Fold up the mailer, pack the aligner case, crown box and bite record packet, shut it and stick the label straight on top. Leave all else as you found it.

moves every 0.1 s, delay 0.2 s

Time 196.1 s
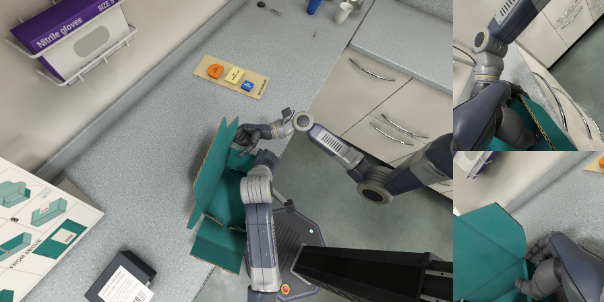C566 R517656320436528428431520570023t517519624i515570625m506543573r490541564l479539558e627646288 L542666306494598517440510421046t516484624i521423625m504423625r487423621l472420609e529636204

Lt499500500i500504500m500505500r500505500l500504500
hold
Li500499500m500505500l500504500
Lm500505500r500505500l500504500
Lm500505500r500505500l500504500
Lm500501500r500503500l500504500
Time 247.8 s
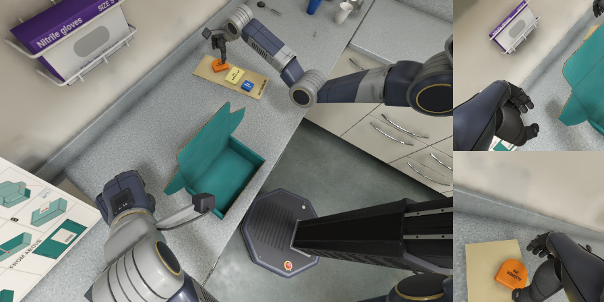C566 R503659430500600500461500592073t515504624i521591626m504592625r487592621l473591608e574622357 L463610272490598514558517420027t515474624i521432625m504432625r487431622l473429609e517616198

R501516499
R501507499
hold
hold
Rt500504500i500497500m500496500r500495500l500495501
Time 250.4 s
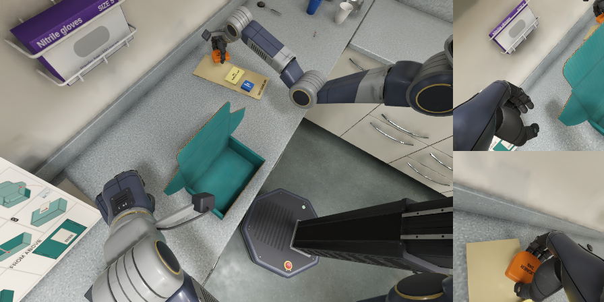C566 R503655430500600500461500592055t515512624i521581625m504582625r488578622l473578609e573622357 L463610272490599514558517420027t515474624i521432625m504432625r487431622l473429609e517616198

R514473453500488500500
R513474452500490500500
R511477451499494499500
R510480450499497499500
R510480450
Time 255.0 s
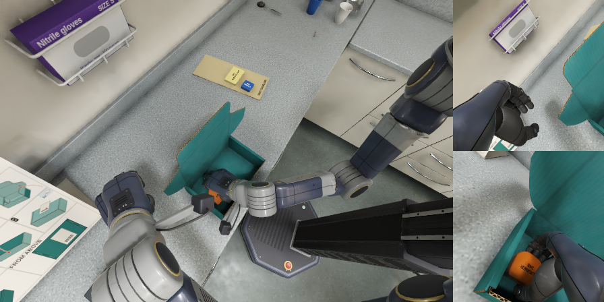C566 R503669286500600500421500561069t515505624i521589625m504589625r487586621l473587609e598638290 L462610272490598514558517420027t515474624i521432625m504432625r487431622l473429609e517616198

hold
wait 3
R502500501
hold
hold
R501494501
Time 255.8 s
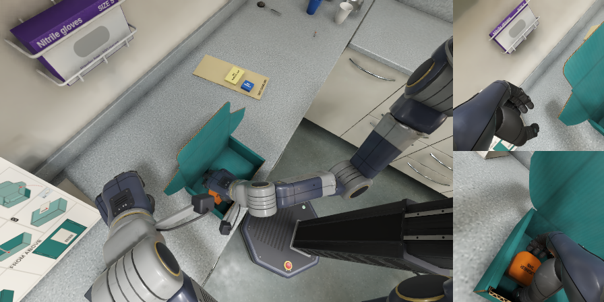C566 R503669286500600500421500561073t515502624i521590625m504591625r487591621l473591608e599638290 L462610272490598514558517420027t515474624i521432625m504432625r487431622l473429609e517616198

R502485501
R502468500
R504455501m500499500
R511456508500503500500
R521467517500507500500t500501500i500499500r500499500l499501500
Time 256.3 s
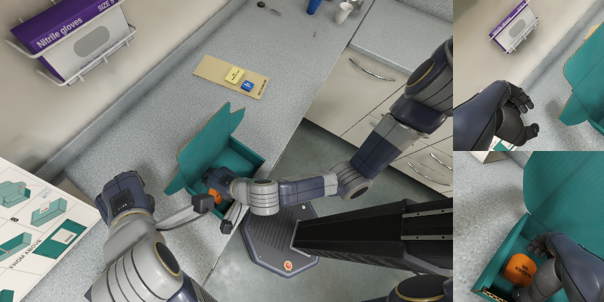C566 R503659286500600500421500561073t515503624i521590625m504591625r487591621l473591608e596636287 L462610272490598514558517420027t515474624i521432625m504432625r487431622l473429609e517616198

R530480526500511500500
R537489534500514500500
R540493537500515499500t500501500m500499500e516509511
R539494538500516499500r500499500l500499500
R532496541500516499500t500506500i499497500m500498500
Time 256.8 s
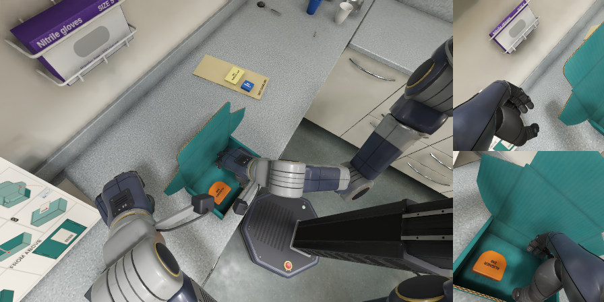C566 R517646300499600500433500574072t515503624i521590625m504590625r487591621l472592608e601639290 L462610272490598514558517420027t515474624i521432625m504432625r487431622l473429609e517616198

R525498546500516499500t500501500i500499500m500499500
R519499550501517500500
R516499552501518500500t500499500m500499500r500499500l500499501
R516499553500518500500e491499502
R516499552500517500500i500499500r500498500e488498500
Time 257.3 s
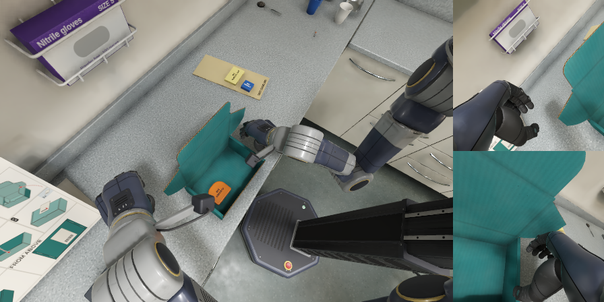C566 R531644327500600500462500593068t515505624i521588625m504589625r487590621l472591608e603642297 L462610272490598514558517420027t515474624i521432625m504432625r487431622l473429609e517616198

R516499551501517500500e485497501
R516499551501517500500
R516499552500517500500t500506500i500497500m500498500
R514500552500517500500t500502500i500499500r500499500l500499500
R506503552501517500500t500505500i500497500
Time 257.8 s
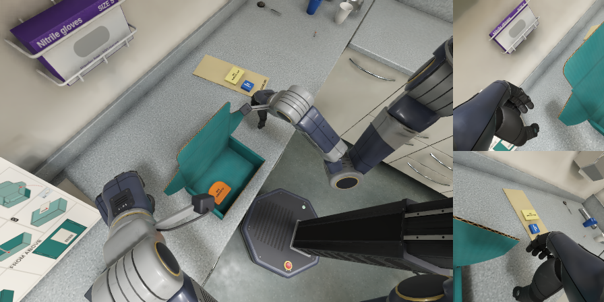C566 R538644353500600500490500600067t515506624i521587625m504588625r487588621l472590609e593640297 L462610272490598514558517420027t515474624i521432625m504432625r487431622l473429609e517616198

R498506552501517500500t500499500i499500500l500499500
R494507551501518500500
R492508551501518500500m500499500r500499500l500499500
R491508552501518500500
R491507549501517501500i501500500e465476528
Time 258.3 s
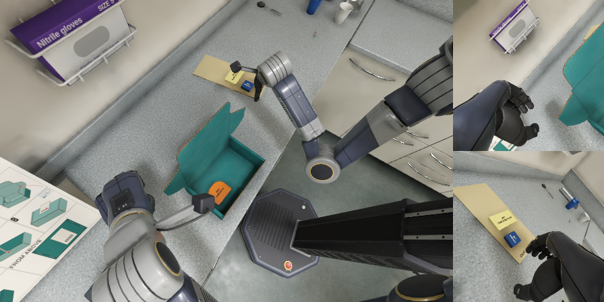C566 R537647381501600499524501597063t515508624i520586625m504586625r487587621l472589609e573632304 L462610272490598514558517420027t515474624i521432625m504432625r487431622l473429609e517616198

R493505537501512501500
R496503523501507501500
R498501510502504500500 L502499500
hold
hold
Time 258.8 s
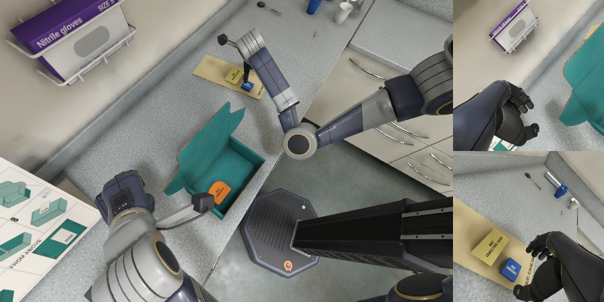C566 R533650401500600499546501589063t515508624i521586625m504586625r487586621l473588609e561623315 L462610272490598514558517420027t515474624i521432625m504432625r487431622l473429609e517616198

R501500500
R502504501t500503500i500497500m500497500r500497500l500498500
R504523502500501501500t500505500m500499500
R507541503t500502500m500498500
R506541503500501500500t500505500i500497500m500498500
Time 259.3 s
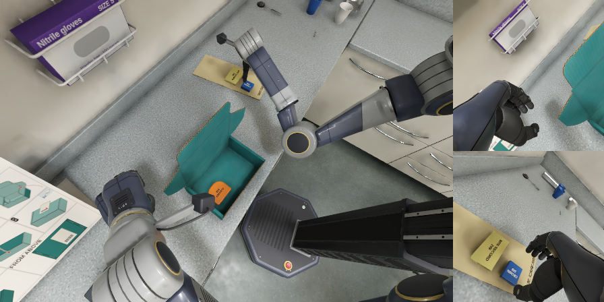C566 R533652402500600501546499589060t515509624i521584625m504584625r487585621l473587609e563625315 L462610272490598514558517420027t515474624i521432625m504432625r487431622l473429609e517616198

R503530501t500499500i499500500m500499500
R501517500
R501507499i500501500
hold
hold
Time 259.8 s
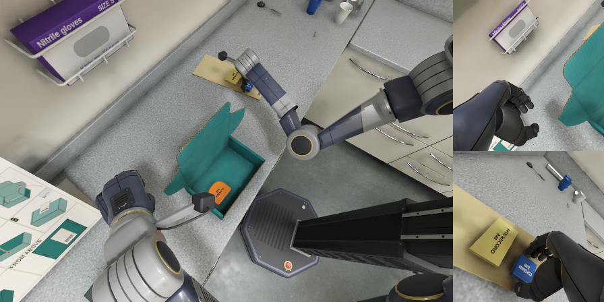C566 R534668403500600500548500588057t515511625i520583625m504583625r487584621l473586609e567629315 L463610272490598514558517420027t515474624i521432625m504432625r487431622l473429609e517616198

Rt500504500i500496500m500496500r500496500l500495500
Rt500512500i500488500m500488500r500488500l500488500
Ri500488500m500488500r500488500l500488500
Rt500511500i500488500m500488500r500488500l500489500
Rt500500499i500499500m500500499r500494500l500495500
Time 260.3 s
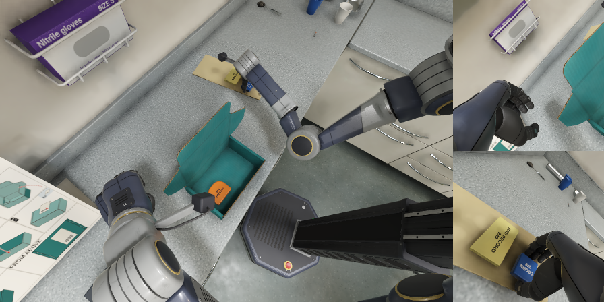C566 R534668403500600500548500588041t515518625i521574626m504573626r487573621l473574609e568629315 L463610272490598514558517420027t515474624i521432625m504432625r487431622l473429609e517616198

R501500500t501508498i500497499m500500499
Rt501516497i500495499m500499499r500499500
Rt501519496i500492498m500497499
Rt500514497i499492498
Rt500515497i499490498m500494499r501498500l500498500
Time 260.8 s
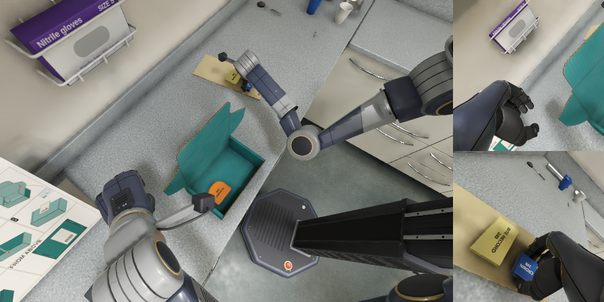C566 R534668403500600500548500588040t515519624i521574626m504574625r487570622l473570609e568629315 L462610272490598514558517420027t515474624i521432625m504432625r487431622l473429609e517616198

hold
R502496500
R501489500
R501472500e488490500
R501460500
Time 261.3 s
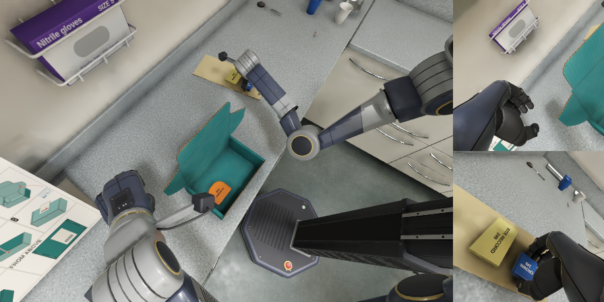C566 R534666403500600500548500588039t515519624i521573625m504573626r487570622l473569609e567629315 L463610272490598514558517420027t515474624i521432625m504432625r487431622l473429609e517616198

R501471499
R502489500t500513498i500492499m500495499r500497499
Rt500512498m500496499
hold
Rr501499500
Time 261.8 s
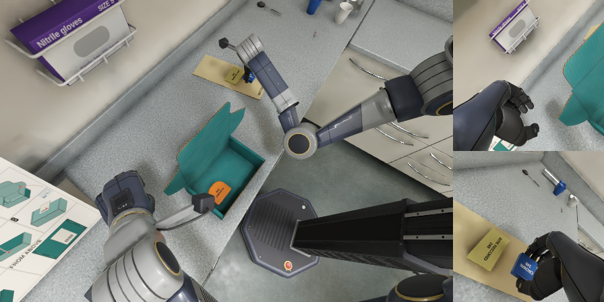C566 R535655403500600500548500588040t515519624i521573626m504573626r487569622l473569609e563626315 L463610272490598514558517420027t515474624i521432625m504432625r487431622l473429609e517616198

hold
R502499490500496500500
R505496472500489500500
R507494460500484500500
R508493457500482500500t500514498r500498499
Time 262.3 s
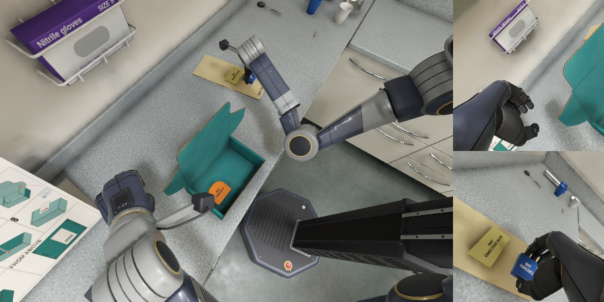C566 R535654397500600500541500591040t515519624i521573626m504573626r488569622l473569609e567629311 L462610273490599514558517420027t515474624i521432625m504432625r487431622l473429609e517616198

R509494457499482500500t500515497i499491498r500497499
R508494457499482500500t501517497i499490498m500495499
R505495457499482500500t501518497
R500496456499482500500i500490498e534511492
R496497455499482499500
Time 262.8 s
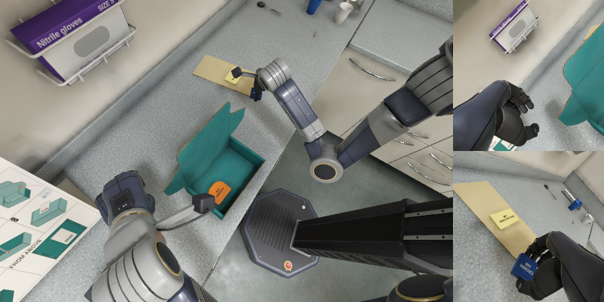C566 R539651373500600501508499600039t515519624i521573626m504573626r487569622l473569609e589639301 L463610272490598514558517420027t515474624i521432625m504432625r487431622l473429609e517616198

R492497455499483499500
R490498455499483500500
R489498455499482500500
R490498455500482500500
R490497455500482500500
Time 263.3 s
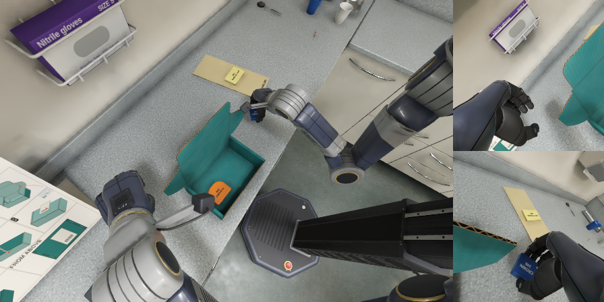C566 R535650349500600500474500597039t515519624i521573626m504573626r487569622l473569609e603643302 L462610272490598514558517420027t515474624i521432625m504432625r487431622l473429609e517616198

R490498455499482500500
R490497455499482500500e504499495
R489497456499482500500
R488497458499482500500
R487497463500483500500
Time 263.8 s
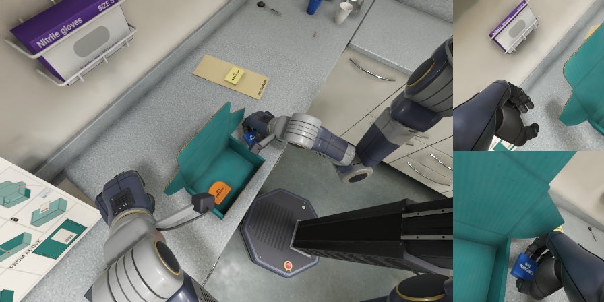C566 R530648324500600500443500582039t515519624i521573626m504573626r487569622l473569609e608644302 L462610272490598514558517420027t515474624i521432625m504432625r487431622l473429609e517616198

R485497469500483500500
R485497476499485500500
R488497482499488500500
R492510490500492501500
R495531499
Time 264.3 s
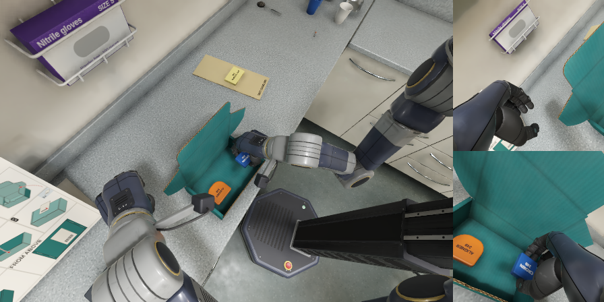C566 R522647307501600500422500562039t515519624i521573626m504573626r487569622l473569609e605642298 L462610272490598514558517420027t515474624i521432625m504432625r487431622l473429609e517616198

R498543504
R500542503
R501533501
R501522500
R501511500t500509499i500495499m500497499r500499500
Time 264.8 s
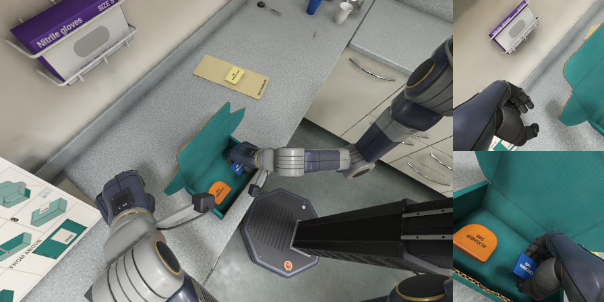C566 R520666307500600501420500560039t515519624i521573626m504573626r487569622l473569609e612646309 L463610272490598514558517420027t515474624i521432625m504432625r487431622l473429609e517616198

R502504500t500501500i500499500m500499500r500499500
R502500500499500500500t500499500i500502500m500502500r500502500l500502500
Rt500498500i500503500m500503500r500503500l500503500
Rt500497500i500504500m500504500r500505500l500505500
Rt500493500i500508500m500509500r500512500l500512500
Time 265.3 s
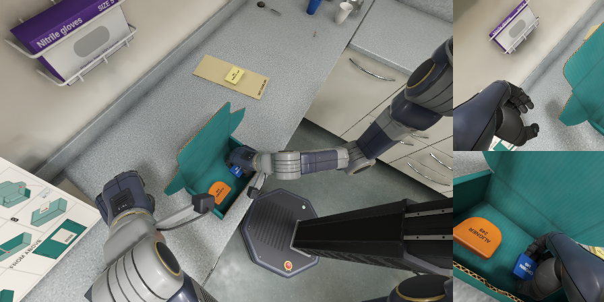C566 R520669307500600500420500560043t515517625i521575626m504574625r487570622l473570609e613646310 L463610272490598514558517420027t515474624i521432625m504432625r487431622l473429609e517616198

Ri500510500m500510500r500512500l500513500
Rt500496500i500509500m500509500l500510500
Ri500504500m500506500l500505500
Ri500499500
Rm500502500
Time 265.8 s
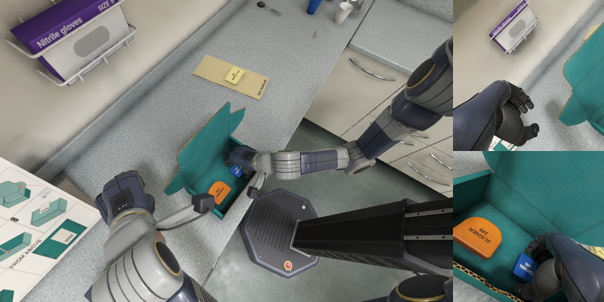C566 R520669307500600500420500560060t515510625i521586626m504585625r487583622l473585609e613646310 L462610272490598514558517420027t515474624i521432625m504432625r487431622l473429609e517616198

Ri500498500m500501500
Rm500499500r501500500
hold
Rm500498500
R501497501
R501491500m500498500
R502477500m500498500e493497485
R502459499
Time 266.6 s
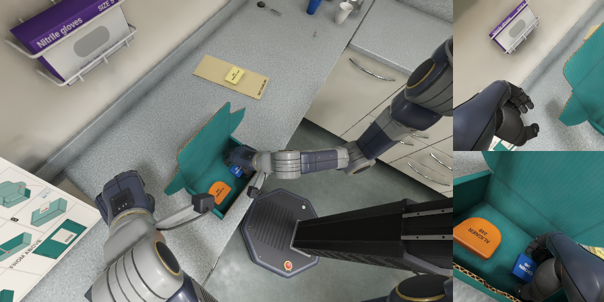C566 R520667307500600500420500560059t515510625i521583626m504584625r488584622l473586609e613646309 L462610272490598514558517420027t515474624i521432625m504432625r487431622l473429609e517616198

R504450502
R507451510
R510455518
R512458526
R513461530
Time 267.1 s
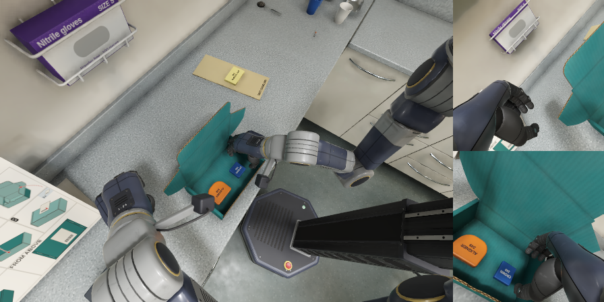C566 R523643311500600500420500560058t515510625i521583626m504583625r488584622l473586609e604642297 L462610272490598514558517420027t515474624i521432625m504432625r487431622l473429609e517616198

R513461530e470486483
R513461530e464482483
R514461530e459476482
R511472534e462472481
R505492540501499500500e472479490
